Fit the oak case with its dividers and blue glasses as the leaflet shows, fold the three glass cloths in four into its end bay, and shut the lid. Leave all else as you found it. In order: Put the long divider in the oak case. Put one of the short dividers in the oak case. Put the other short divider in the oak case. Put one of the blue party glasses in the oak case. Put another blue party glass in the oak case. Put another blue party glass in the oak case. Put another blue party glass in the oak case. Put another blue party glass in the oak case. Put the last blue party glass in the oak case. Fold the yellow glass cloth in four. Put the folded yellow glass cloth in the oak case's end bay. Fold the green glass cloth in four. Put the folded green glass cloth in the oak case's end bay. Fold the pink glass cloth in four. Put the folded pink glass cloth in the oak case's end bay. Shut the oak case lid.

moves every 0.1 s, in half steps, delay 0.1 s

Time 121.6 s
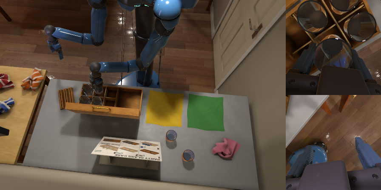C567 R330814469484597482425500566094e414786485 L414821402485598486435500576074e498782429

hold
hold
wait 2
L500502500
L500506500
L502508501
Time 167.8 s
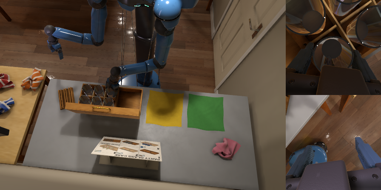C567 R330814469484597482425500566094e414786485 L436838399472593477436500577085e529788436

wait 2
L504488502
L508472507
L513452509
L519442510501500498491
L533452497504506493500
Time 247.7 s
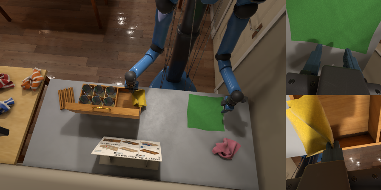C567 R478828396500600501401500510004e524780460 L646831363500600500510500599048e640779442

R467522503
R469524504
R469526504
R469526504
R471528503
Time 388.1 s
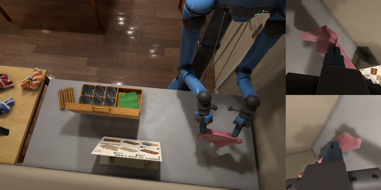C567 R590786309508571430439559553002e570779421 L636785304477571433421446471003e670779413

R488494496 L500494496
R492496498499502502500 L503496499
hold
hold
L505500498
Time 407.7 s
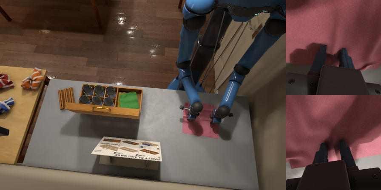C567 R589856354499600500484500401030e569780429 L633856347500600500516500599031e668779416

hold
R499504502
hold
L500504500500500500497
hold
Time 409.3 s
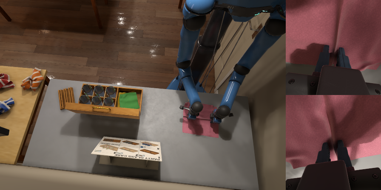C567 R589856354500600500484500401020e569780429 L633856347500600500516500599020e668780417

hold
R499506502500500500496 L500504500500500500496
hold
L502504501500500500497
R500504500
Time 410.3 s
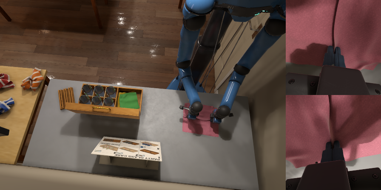C567 R589856354500600500484499401005e569780430 L633856347500600500516500599004e668780417

hold
R499506502500500500497 L500504500501500498497
R499504502500500500497
L502506501500500500500
L502504501500500500506
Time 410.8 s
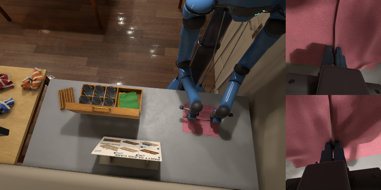C567 R589856354500600500484500401006e569780430 L633856347500600500516500599008e668779416

R500506500500500500505
hold
R499504502502500501497
L500506500
hold
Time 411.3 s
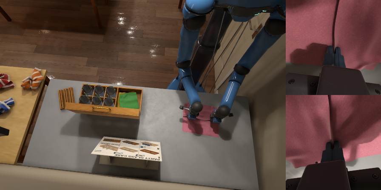C567 R589856354499600500484500401004e569780429 L633856347500600500516500599004e668779416

R499506502500502500505
R499506502501502498495 L502504501500500500495
hold
hold
hold
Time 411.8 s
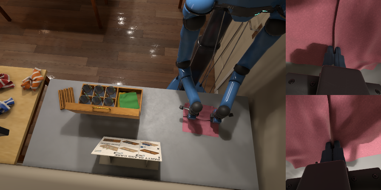C567 R589856354500600500483500401003e569780429 L633856347500600500516500599004e668779417

R499504502 L502506501
hold
hold
R499506502 L502504501
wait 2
R499504502 L500502500
R499500502 L500500500
R499496502 L500494500
R502488501499498502500 L500488500
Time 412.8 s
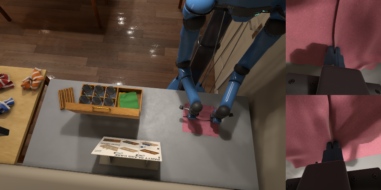C567 R589856354500600500483500401002e569780430 L633856347500600500516500599002e668780417

R502480501 L500482500
R502476501 L500476500
R501472498 L500472500
R502468496 L501468498497500501500
R500466496497500501500 L502466496
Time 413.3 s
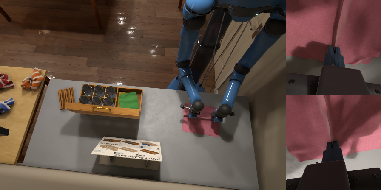C567 R589849354499600500484499401002e569780431 L633849347500600499516501599002e669780418

R501464494 L502466496497500501500
R501464494497498501500 L502466496
R501464494497498501500 L503466495497498501500
R503466495497500501500 L502466492496498500500
R503468490496500500500 L502466492
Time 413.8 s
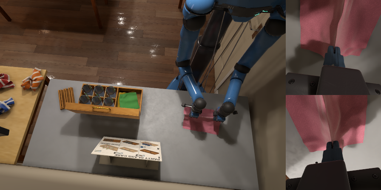C567 R590839352499600497485496401002e569780431 L634840345499600496516504599002e669780419

R505470487 L504468488497500501500
R507472483497498501500 L508470486496500500500
R509472480497498501500 L509474482496498500500
R511474476496498500500 L511474479
R512478474496498500500 L512476477497498501500
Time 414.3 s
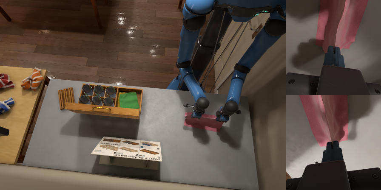C567 R592831347499600493486493401002e570780428 L636832341499600493515507599002e669780418

R514478474496500500500 L511478476496498500500
R514478474496500500500 L512478474496500500500
R512478474496498500500 L513476475496500500500
R512478474496498500500 L515478476496498500500
R512480474497498501500 L512480477496498500500
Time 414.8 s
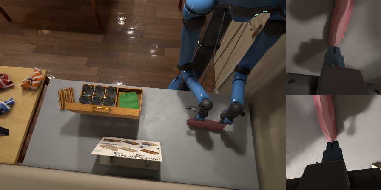C567 R595826340499599489487489401002e572779422 L639825334499599489513511599002e668779414

R510482478497498501500 L511482479496498500500
R508484481497500501500 L509484482
R506486485497500501500 L508486486497500501500
R506490489497500501500 L506490489
R504494493 L504494493
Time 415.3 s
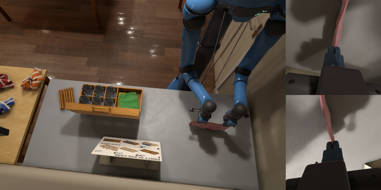C567 R597822335498599487488487402002e574778417 L641821329499599487513513598002e668779412

R503496495 L502496496
hold
L500498500
hold
hold
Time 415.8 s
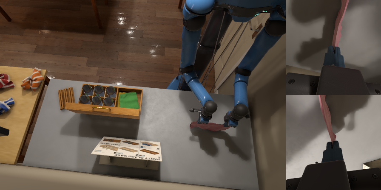C567 R597821334498599487488486402002e574778417 L642821329499599487513513598002e668779411

hold
hold
B498498500
B495493500
R499498502 B491486500
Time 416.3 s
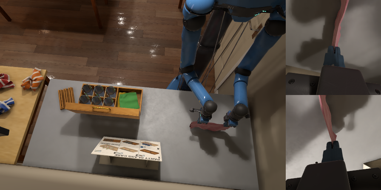C567 R597821335498599487488487402002e573778418 L641821329498599487513513598002e667779412

L495498504498498499500 B486480499
B482474499
B479469499
B477466499
L500498500 B474463499
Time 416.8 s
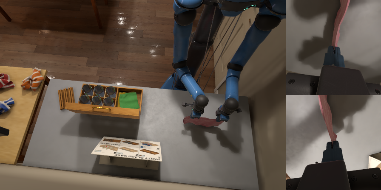C567 R582821347498599487487486402002e559778429 L626821341499599486512514598002e653779423

B472460499
B471458498
B471458498
B471459499
B472460499
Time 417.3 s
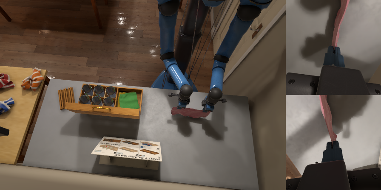C567 R560821365498599487487486402002e537778447 L604821359499599486513514598002e631779441

B474462499
B476465499
B479469499
B482474499
B486479499
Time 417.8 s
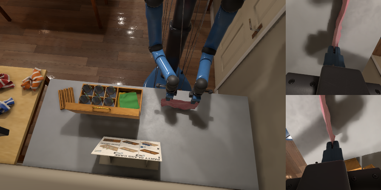C567 R542821379498599486487486402002e520778461 L586821373499599486513514598002e614779455

B490485499
B494491500
L504502497
hold
hold
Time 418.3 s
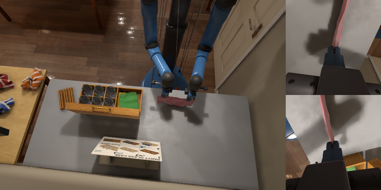C567 R538821382498599487486486402002e516778465 L582821376499599486513514598002e610779458

hold
hold
hold
hold
hold
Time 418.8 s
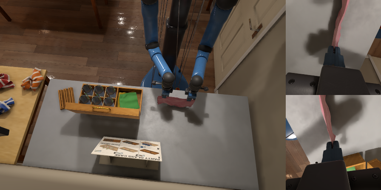C567 R538821382498599487486486402002e516778465 L582821376499599486513514598002e610779458

hold
R501500498 L501500498
R501500498 L501500498
R500498496 L500498496
R499498493 L499498493
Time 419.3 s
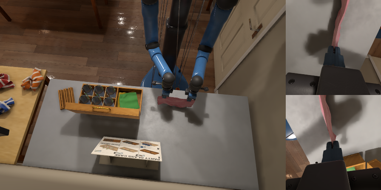C567 R539821381498599487487486402002e516778464 L583821375499599486513514598002e610778458

R500500491 L500500491
R501500489 L501500489
R501500485 L501500485
R501498482500498500500 L502500483500498500500
R500498479 L501498480
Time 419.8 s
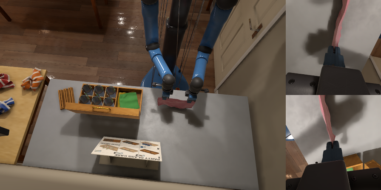C567 R539821378498599487487487402002e517777461 L583821372499599486513514598002e609778454

R501500478 L501498478
R502498476 L502498476
R502498471498498499500 L503498474
R503498470 L503500470500498500500
R504498468 L502500467
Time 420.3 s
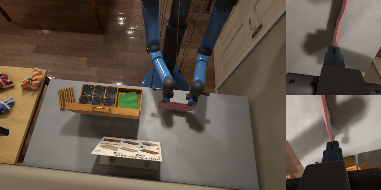C567 R539821371498599486488486402002e518775455 L583821365499599487512513598002e608776448

R503498465 L502498467
R501500464 L502498467497498501500
R501498464498498499500 L502500467
R502498467 L504500468
R502502471497498501500 L504502475
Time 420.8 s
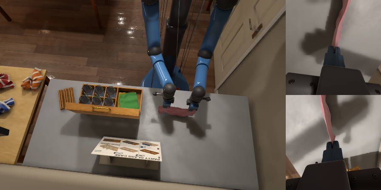C567 R540821361499599486489486402002e520771446 L584821355499599486511514598002e606773440

R502504476 L503506481497498501500
R502508488497498501500 L502512492495498502500
R502512496495500502500 L502516501493500501500
R502518508493500501500 L501518510493500501500
R503520515491500500500 L501518519493500501500
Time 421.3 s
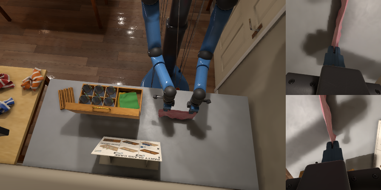C567 R540824358498598483490482402002e520770445 L585825354498598482510518598002e607773442

R503520520491500500500 L503518524491500500500
R503520524491500500500 L502518526491500500500
R503518529490500501500 L503516529493500501500
R502516530492500502500 L502514530493500501500
R502514530493500501500 L503514529492500502500
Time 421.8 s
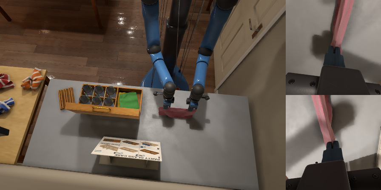C567 R541829365497597474490474404002e519775456 L585829361498597474510526596002e610777453

R503514529493500501500 L504516530492500502500
R504516530493500501500 L504516530493500501500
R504516530493500501500 L503516529493500501500
R502518530493500501500 L501518528493500501500
R501520528493500501500 L501518528493500501500
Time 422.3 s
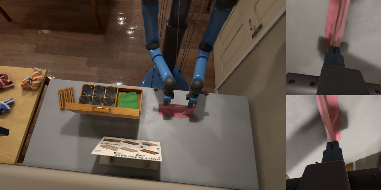C567 R542834373496595468490468406002e516778467 L586834369497595468509532594002e613780464

R501520528493500501500 L503518529493500501500
R504520527493500501500 L504520527493500501500
R504520527493500501500 L504522527493500501500
R501522528494500499500 L504520527493500501500
R503522529494500499500 L501520528493500501500
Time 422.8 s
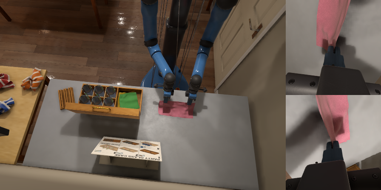C567 R542840380496592462490462408002e513780476 L587840376496592462509539592002e616781474

R503520529493500501500 L501520528494500499500
R502520526493498501500 L504520527494500499500
R502520526493498501500 L502520526495500502500
R504520527495500502500 L502520526495500502500
R502520526496500500500 L502520526495500502500
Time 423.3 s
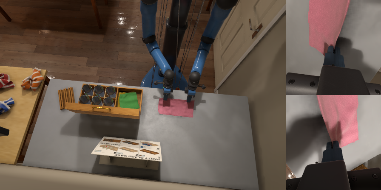C567 R543845388496590456491456411002e510781484 L588846384496590457509544590002e619780483

R501518523496500500500 L502518522495500502500
R502516522495500502500 L502516522496502500500
R503516520496500500500 L503514520496500500500
R502514517496500500500 L502512517496500500500
R500512516 L501512514
